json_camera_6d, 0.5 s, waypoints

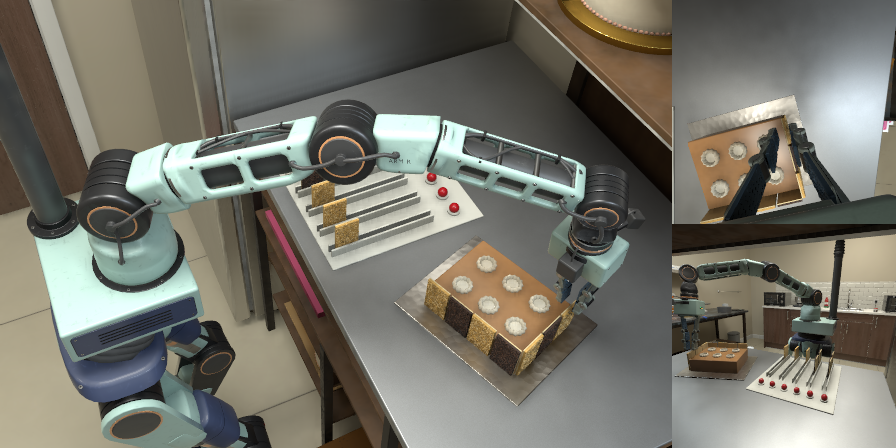R 390 120 1239, 12 56 82, 68 56 -47, 20. Base. Camera 1140, 1 -64 -77
{"arm": {"position": [0.390, 0.120, 1.239], "rotation": [0.720, -0.618, 0.316, 0.684, 0.556, -0.472], "gripper": 0.020}, "base": [0.000, 0.000, 0.000]}

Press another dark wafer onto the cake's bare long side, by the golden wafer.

{"arm": {"position": [0.259, 0.006, 1.312], "rotation": [0.802, -0.488, 0.345, 0.597, 0.630, -0.497], "gripper": 0.022}, "base": [0.000, 0.000, 0.000]}
